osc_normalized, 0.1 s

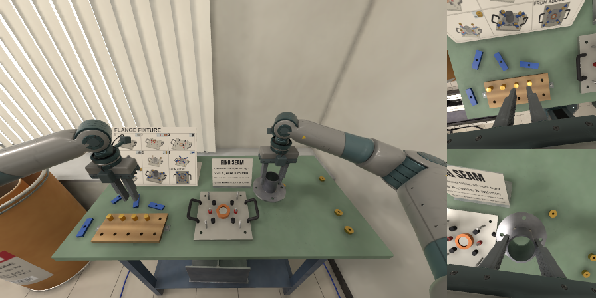R 575 -199 282, 0 -1 -100, 0 -100 1, 60. L 486 340 297, 0 0 -100, 0 -100 0, 25. Base. Head 0 35. Camera 144 0 757, 81 0 -58, 0 -100 0

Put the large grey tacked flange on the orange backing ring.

[-0.036, 0.114, -0.001, 0.000, 0.000, 0.000, 0.22, 0.000, 0.000, 0.000, 0.000, 0.000, 0.000, 0.60, 0.000, 0.000, 0.000, 0.000, 0.000]
